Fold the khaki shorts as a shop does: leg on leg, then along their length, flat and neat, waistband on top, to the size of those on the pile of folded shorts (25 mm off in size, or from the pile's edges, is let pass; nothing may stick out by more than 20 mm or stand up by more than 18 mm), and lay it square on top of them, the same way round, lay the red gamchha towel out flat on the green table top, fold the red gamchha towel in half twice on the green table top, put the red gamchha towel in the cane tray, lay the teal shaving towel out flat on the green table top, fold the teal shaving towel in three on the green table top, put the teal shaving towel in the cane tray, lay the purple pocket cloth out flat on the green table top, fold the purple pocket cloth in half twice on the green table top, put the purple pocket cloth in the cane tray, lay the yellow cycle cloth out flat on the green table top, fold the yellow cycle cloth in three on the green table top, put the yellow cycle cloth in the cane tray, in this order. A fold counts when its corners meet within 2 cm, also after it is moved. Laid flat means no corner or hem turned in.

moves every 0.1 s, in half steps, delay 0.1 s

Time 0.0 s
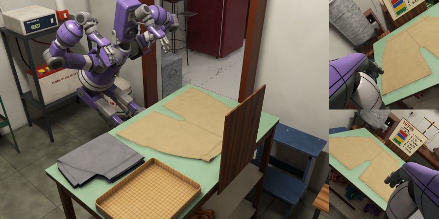C533 R417665635500600500584500446096t515488623i521606624m504606625r487607622e345670646 L484673681500600500416500554096t515512623i521394624m504394625r487393622e505656749

hold
R500502500 L500502500
Re498500496 Le502496502
Re497498490 Le504492504
Re497496486 Le504486506
Re497498484 Le506484506
Re499498482 Le506482506
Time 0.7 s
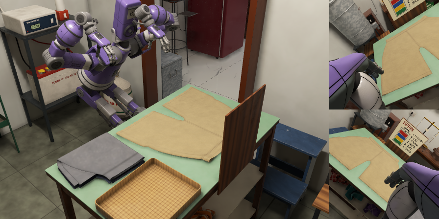C533 R417665636500600500584500446096t515488623i521606624m504606625r487607622e344670644 L484673681500600500416500554096t515512623i521394624m504394625r487393622e506654749

Re503500478 Le506480508
Re507504476 Le506478508
Re510506473 Le504480506
Re517510475 Le504482504
Re521512475 L500500500e502486504
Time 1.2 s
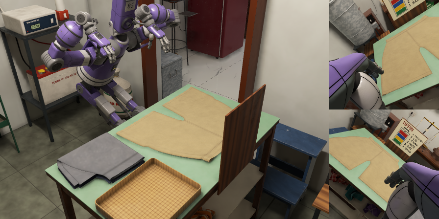C533 R417665636500600500584500446096t515488623i521606624m504606625r487607622e346671638 L484673681500600500416500554096t515512623i521394624m504394625r487393622e508648751

R500498500e521510479 Le502490504
R500498500e515506487 L500498500
hold
hold
hold
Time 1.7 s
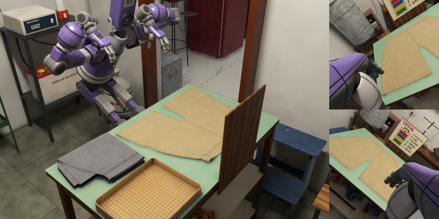C533 R417665635500600500584500446096t515488623i521606624m504606625r487607622e349673635 L484673681500600500416500554096t515512623i521394624m504394625r487393622e508647751

hold
R498492500e502494498 L498490500e502504492
R498476500e500478500 L498474500e501504484
R498458502e490456509 L498458500e499496482
R500452502e477438519 L500452502e495482488
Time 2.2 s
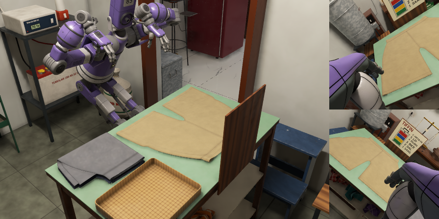C533 R417662635500600500584500446096t515488623i521606624m504606625r487607622e348668635 L484669681500600500416500554096t515512623i521394624m504394625r487393622e508647749

R500450500e479440517 L500452502500500498500e494470494
R500454500500500498500e489450511 L500456500e494464500
R500460500e492458504 L500460498e494464502
R500460500e494458504 L500460500e496464502
R502460500e496456502 L500460500e496462502
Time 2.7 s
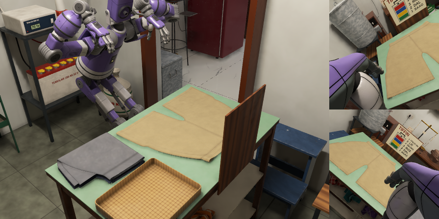C533 R417650636500600500584500446096t515488623i521606624m504606625r487607622e345654639 L484657681501600500416501554096t515512623i521394624m504394625r487393622e506638749

R502464500e502460498 L502464500e498464504
R502478498500500502500e508478492 L502478498500500502500e500474504
hold
hold
L500500500
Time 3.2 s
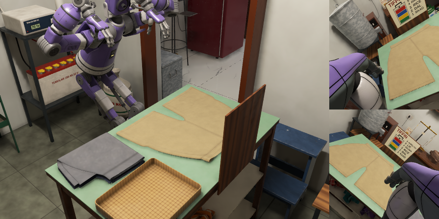C533 R417644635500600500584500446096t515488623i521606624m504606625r487607622e346649638 L484652681500600500416500554096t515512623i521394624m504394625r487393622e506633749

hold
hold
B502501498
B508504490
L502500500 B518510477
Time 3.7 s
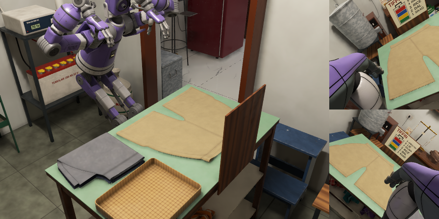C533 R417643635500600500584500446096t515488623i521606624m504606625r487607622e346649638 L484651681500600500416500554096t515512623i521394624m504394625r487393622e507633748

B529516462
B539521449
B548524438
B554527431
B559529425
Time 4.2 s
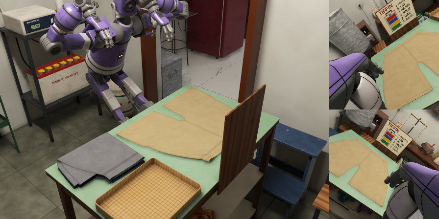C533 R418643632500600500574500432096t515488623i521606624m504606625r487607622e348649647 L492651665500600500426500567096t515512623i521394624m504394625r487393622e528633725

B561529422
B561529421
B557528426
B554527430
B546523440
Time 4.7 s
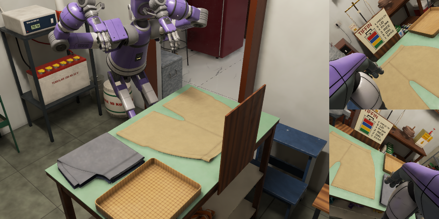C533 R418643624500600500552500415096t515488623i521606624m504606625r487607622e355649658 L498652637500600500447500585096t515512623i521394624m504394625r487393622e549633685

B537519451
B528514463
B518509477
B507504491
hold
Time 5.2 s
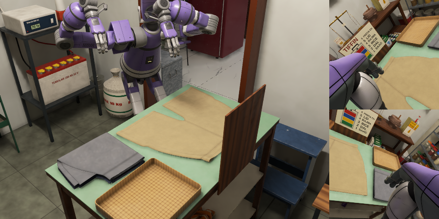C533 R417644620500600500540500408096t515488623i521606624m504606625r487607622e359649663 L498652621500600500460500591096t515512623i521394624m504394625r487393622e554633666

hold
hold
hold
hold
hold
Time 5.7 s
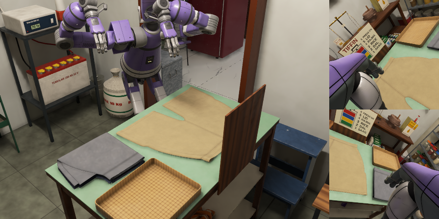C533 R417643621500600500540500408096t515488623i521606624m504606625r487607622e359649663 L498652622500600500459500591096t515512623i521394624m504394625r487393622e554633666

L502500500m500501500r500501500
L520504495500504498500t500494501i500506501m500506500r500506500e519496513
L543508489500508496500t500489501i500511501m500512500r500512500e540490530
L571514486500512496500t500489501i500512501m500512500r500512500e561484550
L591520483502514494500t500487500i500512500m500512500r500512500e572486564
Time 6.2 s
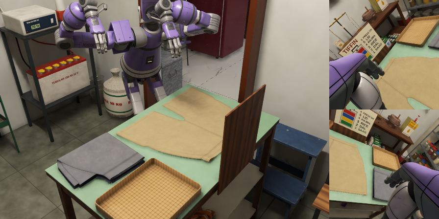C533 R417643621500600500540500408096t515488623i521606624m504606625r487607622e359649663 L504653620502600500463501593087t515504624i521403626m504402625r488402622e561631672

L599528480502516494500t500488500i500512500m500512500r500512500e570506558
L597530478502516494500t500488500i500511500m500512500r500512500e563528546
L591534479500516492500t500488500i500511500m500512500r500511500e554540537
L589536479500516492500t500491500i500504500m500502500r500505500e548538537
L587540481502518492500t499500500m500501500
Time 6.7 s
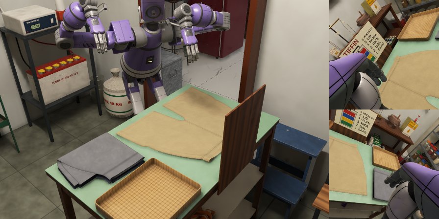C533 R417643621500600500540500408096t515488623i521606624m504606625r487607622e359649663 L528660615508600500477502597052t515487624i521420626m504420625r488419622e577637684

L587542481502516492500t500499500i500502500m500502500r500502500
L581544481500516494500t501490499i500508499m500506499e534550528
L577546481500516494500t500499500i500502500m500502500
L575550481500516492500t500493499i500504499m500503499
L575552481502516492500t499504500i500497500m500499500
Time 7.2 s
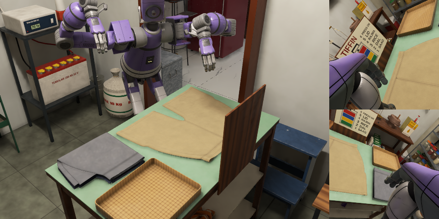C533 R417643621500600500540500408096t515488623i521606624m504606625r487607622e359648663 L550671610514599499492502600042t515481624i521425625m504423625r488422622e586649692

L569552484502516492500
L569554484500516492500
L567558482500516492500
L563558484502516494500
L559558484502516494500
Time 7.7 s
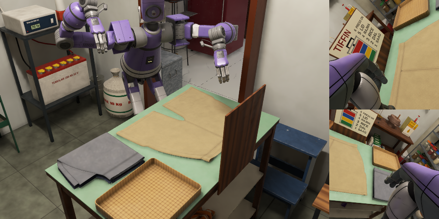C533 R417643621500600500540500408096t515488623i521606624m504606625r487607622e359648663 L568686605520598498507501600046t515483624i521423625m504422625r488422622e589658697

L557558485500516492500e507522514
L555562485500516492500e505522510
L553566485498516494500e505526510
L551572485498514494500
L547578487498514494500
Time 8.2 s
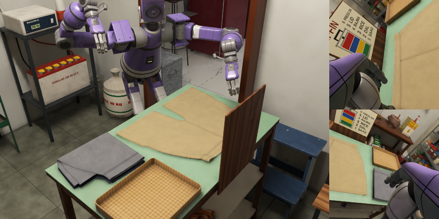C533 R417644621500600500540500408096t515488623i521606624m504606625r487607622e359648663 L583702601525597494521500598046t515483624i521423625m504422625r488422622e591664699

L543584487498514494500
L539586488498514494500
L531572490500510496500
L522550493500508496500
L510526497
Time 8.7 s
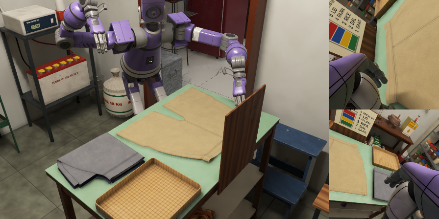C533 R417643621500600500540500408096t515488623i521606624m504606625r487607622e359648663 L593722598529595491532500595046t515483624i521423625m504422625r488422622e589673698

hold
L500500500
hold
hold
R504502500502498498500
R514508501504496494500
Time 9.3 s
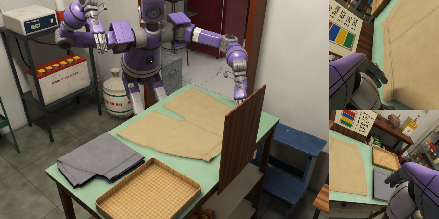C533 R417643621500600500540500408096t515488623i521606624m504606625r487607622e359648663 L594724597529595490533500594046t515483624i521423625m504422625r488422622e589674698

R528516500509492489500
R544524503515486483500
R560530506523482475500
R573532514530480468500
R586532523538478462500
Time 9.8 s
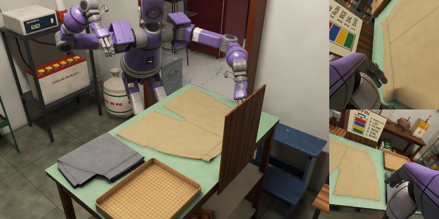C533 R428649623514598514550505414096t515488623i521606624m504606625r487607622e360653659 L594724597530595490533500594046t515483624i521423625m504422625r488422622e589674698

R596528534545476455500e514540467
R605520544555476449500e518550459 Le500496500
R607506552567476446500e521558455
R608488558579478441500e529560454
R603468554593482442500e531562456
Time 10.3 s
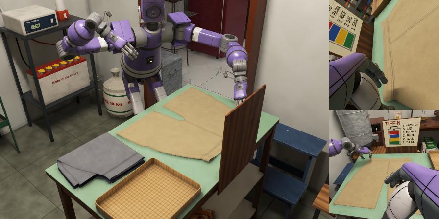C533 R455653635543566561572516432096t515488623i521606624m504606625r487607622e365665649 L594724597530595490533500594046t515483624i521423625m504422625r488422622e589673698

R593454543607484446500e536564460
R584444525619486451500e542568461
R578442499632490460500e546574467
R578450469643490471500e554572467
R585476443651488485500e560572470
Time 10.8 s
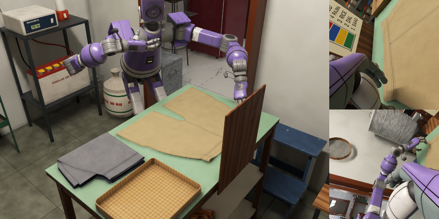C533 R477636642542464583589533469096t515488623i521606624m504606625r487607622e376682639 L594724597530595490533500594046t515483624i521423625m504422625r488422622e589673698

R598514426660484500500e565578476
R614560425663480516500e571578482
R631602440660474530500e577578487
R638628470650470537500e584578495
R636628504637466540500
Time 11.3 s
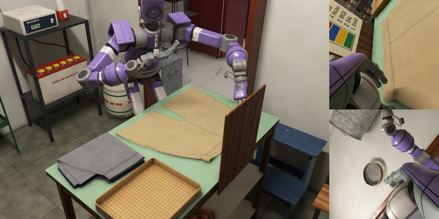C533 R505646622545412485584536540096t515488623i521606624m504606625r487607622e395703634 L594724597530595490533500594046t515483624i521423625m504422625r488422622e589673698

R626614537619462541500
R622602563609456544500e605564512
R613596585605450552500e609550510
R594588595596452558500e600528502
R569584586586462567500e588504491
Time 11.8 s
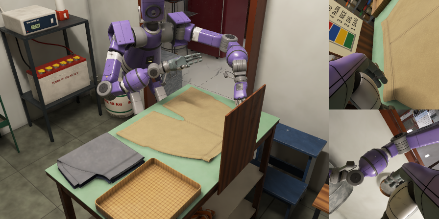C533 R538676633583479448553495585096t515488623i521606624m504606625r487607622e421717636 L594724597530595490533500594046t515483624i521423625m504422625r488422622e589673698

R546578573576472570500e577490485
R526568563566484570500e567482484
R511562557560492571500
R499552554552498567500
R491546549546502565500
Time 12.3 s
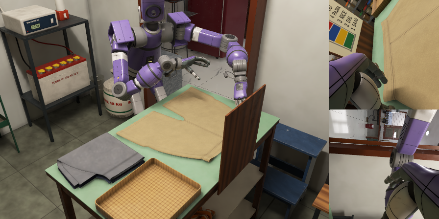C533 R547698652578557474549470582096t515488623i521606624m504606625r487607622e439714633 L594724597530595490533500594046t515483624i521423625m504422625r488422622e589673698

R485538545540508564500
R480530539532512560500e552480495
R476524533525512555500e548484499
R476518528521514549500e540484500
R475512524517514545500e536482498
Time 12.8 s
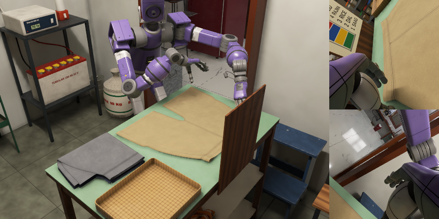C533 R540708663536593493570478568096t515488623i521606624m504606625r487607622e451709632 L594724597530595490533500594046t515483624i521423625m504422625r488422622e589673698

R477508519512514539500e532482500
R481506515508514534500e528486500
R483504511506512528500e522488501
R486502507503508522500e518490501
R490502505501506514500
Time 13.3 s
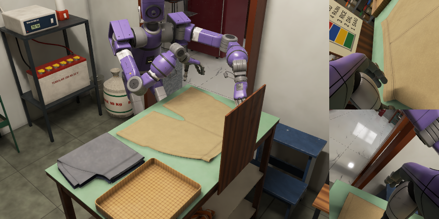C533 R534710668505600500582496558096t515488623i521606624m504606625r487607622e458705632 L594724597529595490533500594046t515483624i521423625m504422625r488422622e589673698

R494502502500504508500
hold
hold
hold
R502502506t500505501i500495501m500495500r500495500 L500500500498504500500
R505506510500498500500t500510501i500490501m500489500r500489500e502490494 L498500502498508500500
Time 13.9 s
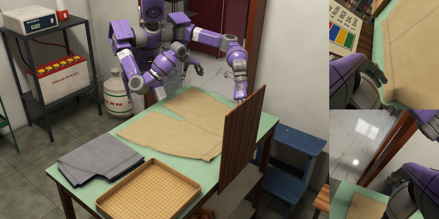C533 R533710668500600500583500556096t515488623i521606624m504606625r487607622e459705632 L594724597529595490533500594046t515483624i521423625m504422625r488422622e589673698

R509510513500496500500t500511501i500488501m500488500r500488500e502488492 L498500504498514500500
R511514515500494500500t500513500i500488500m500488500r500488500e502490494 L498500504498516498500
R509518519500494500500t500512500i500489500m500488500r500488500e506500502 L498502504498518498500
R509518517500494500500t500512500i500489500m500488500r500488500 L498504506496520500500
R509520515500494500500t500512500i500488500m500488500r500488500 L498506506496520500500
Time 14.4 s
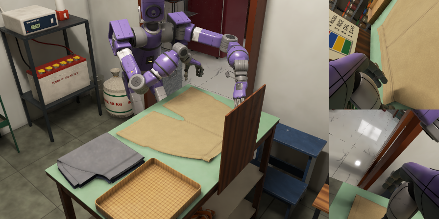C533 R535713672500600500581500559067t515506624i521587625m504588625r488588622e460704631 L593724598528595484546502589046t515483624i521423625m504422625r488422622e590674700

R509520513500494500500t500505500i500495500m500495500r500495500 L498506504498518498500
R509524513500494500500t500503500i500495500m500495500r500495500 L496508504498518498500
R507524514500494498500t500499500i500499500m500499500 L498510504498518500500
R507526512500494498500t500508499i500494499m500497499r500498500 L500510504498518500500
R507526510500494500500t500501500i500499500m500499500 L498510502498520498500
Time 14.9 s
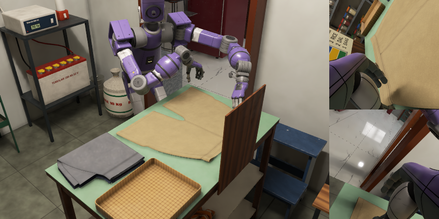C533 R537719676500600500577500563050t515513624i521578626m504579625r488578622e460706634 L593726599526594477560503580046t515483624i521423625m504422625r488422622e590677701

R504526508500494500500t500506500i500496500m500498500 L498510502498520498500
R502526508500494500500t500499500i500502500m500500501 L500512504498518498500
R502528506500494500500 L500512504496518500500
R502528504500494500500 L500512502496518500500
R502530502500494500500 L500516500498514500500
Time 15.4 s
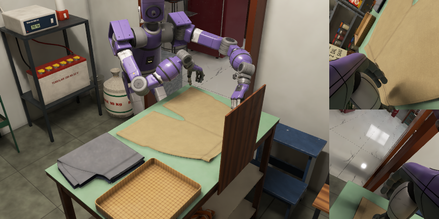C533 R538726678500600500574500567045t515517624i521577625m504578626r488578622e460709636 L592729599522593470573505569046t515483624i521423625m504422625r488422622e589680700

R500530500 L500516500498510498500
R500532500 L500524500e498502494
R500534500 L500528500500502500500e496504494
R500528500 L500524500
R500522500 L500522502
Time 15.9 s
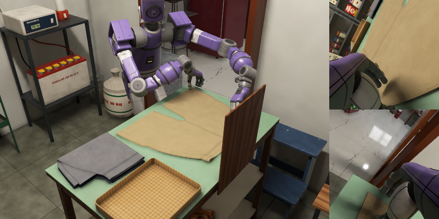C533 R538734678500600500572500569046t515517624i521577625m504578626r488578622e457712637 L592734599520593468577505564046t515483624i521423625m504422625r488422622e588682699

R500512500
L500504500
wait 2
R500502500 L500502500
R500504500 L500504500
Rt500499501
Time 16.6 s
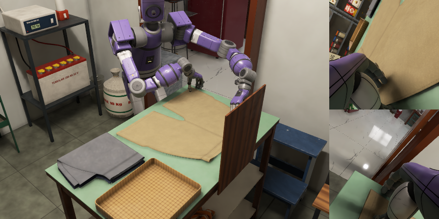C533 R538737678500600500572500569046t515517624i521577625m504578626r488578622e457713638 L592736599520593468577505564046t515483624i521423625m504422625r488422622e587683699

hold
Lt501500500
R500504498
Lt501500501i500500501
R500506498 L500506500
R500508500 Lt501501501
Rt499499500 L500508500
Lt502501500
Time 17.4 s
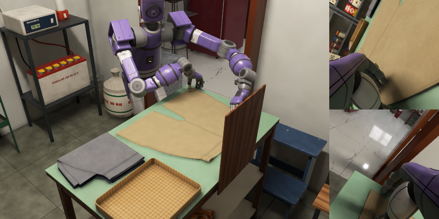C533 R538737678500600499572500569046t515516625i521577625m504578626r488578622e457713638 L592736600520592468577505564046t514483625i521423626m504422625r488422622e587683699

R500508498 Li501499500
hold
Rt500503500i500498501m500496500r500497500 Lt502497500i501504500m500502501r500503500
R498506496t500505500i500496501m500494500r500495500 L500506498t501495500i500506500m500504501r500505500
R496504494i500495500r500495500 L498504496r500505500
R496504494t500505500i500493500m500494500r500495500 L496504494t501495500i500507500m500506500r500505500
R496504494t500505500i500493500m500494500r500495500 Lt500495500i500507500m500506500r500505500
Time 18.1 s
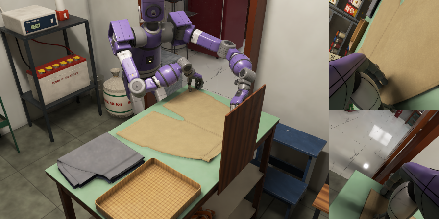C533 R538737677500600499572501569038t515520625i521573626m504572626r488573622e456713637 L591736599520593468577506564039t515480625i521427626m504426626r488427622e587683698

R496504494t500504500i500494500m500494500r500495500 L498504496t500495500i500507500m500506500r500505500
R496504494t500504500i500493500m500494500r500495500 L498504496t500495500i500508500m500506500r500505500
R496504494t500504500i500493500m500494500r500495500 L498506496t500495500i500509499m500506500r500505500
Rt500504500i500494500m500494500r500495500 L498506496t500495500i500509499m500506500r500505500
R496504496t500504500i500493499m500494499r500495500 L498506496t500495500i500509499m500506500r500505500
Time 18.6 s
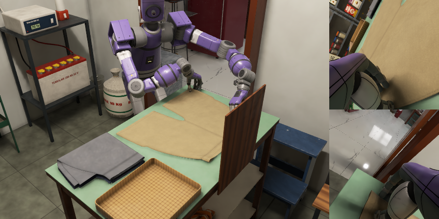C533 R536737676500600499572500569022t515526624i521563626m504563626r488566622e455713637 L590736598520592468577506564023t515474625i521435626m504436626r488434622e587683697

R496504494t500505500i500493499m500493499r500495500 L500506498t500494499i500508499m500506499r500505500
R496504494t500505500i500494500m500494500r500495500 L500506498t500495499i500504499m500506499r500505500
R496504494t500504500i500495500m500495500r500495500 L500506498t500495500i500501499m500506500r500505500
R496504494t500505500i500494500m500494500r500495500 L498506496m500505500r500505500
R496504494t500505500i500492499m500493499r500494500 L498506496t500496500m500505500r500505500
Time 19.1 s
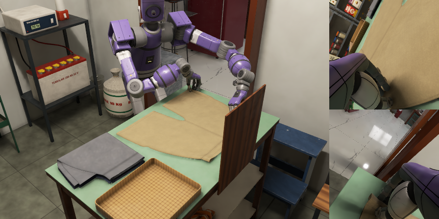C533 R535737675500600500572500569010t515531625i521556626m504556626r488558622e454713636 L589736597520593468577506564009t515466624i521440625m504444625r488442622e586683697

R496504494t500506500i500492498m500493499r500494500 L496504496t500495500m500505500r500505500
R496504494t500506500i500493498m500493499r500494500 L496504496t500494500m500505500r500505500
Rr500494500 Lt500495500m500505500r500506500
Rt501516495i498489496m501494497r500495500 Lt500494500r500506500
R498506498t503529488i497481492m501489494 L500504498t500493499
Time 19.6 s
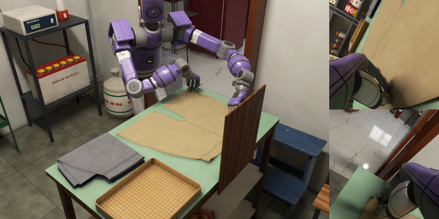C533 R535736674500600500572500569003t515534626i522552626m504551627r487549622e453713636 L588736596520592468577505564000t515462625i521442625m504451626r488450622e586683696

Rt505539481i497475488m501486492 Lt500492499
Rr500499499
Lt502486494i500506498m500506497r500499500
Lt504474487i500513495m501510495
Lt505466481i499519492m501513493
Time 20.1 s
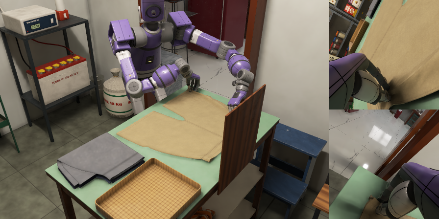C533 R535736674501600500572500569001t515535625i521550626m507551627r487547622e453713636 L588736596520592468577505564000t515455624i521441625m504452626r488453622e586683696

R498504500 L500502500m501509494
R498498498 L500498500
R498490496 L500492498500498500500
R498480496 L500486496500496500500
R496472496 L498480496
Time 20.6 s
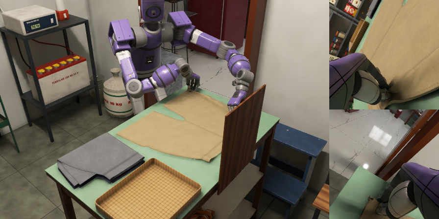C533 R534735674500600500572500569000t515535625i521550625m508551627r487547622e453712635 L588735596520593468576505564000t516454624i520441625m505456624r488452622e586682696

R496470496 L498478496500496500500
R498470496 L498478496500496500500
R498470496 L498480496500496500500
R498470496 L498480496500496500500
R498470496 L498478496500496500500
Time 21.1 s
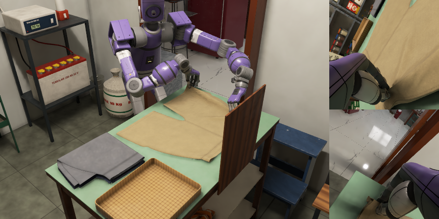C533 R533727673500600500572500569000t515535625i521550625m508551627r487547622e454708633 L587730595522593469574505567000t516454624i520441625m505456624r488452622e587680696

R498474498 L498480496500496500500
R498478498 L498486498
R500486498 L500492498500498500500
hold
L500498500
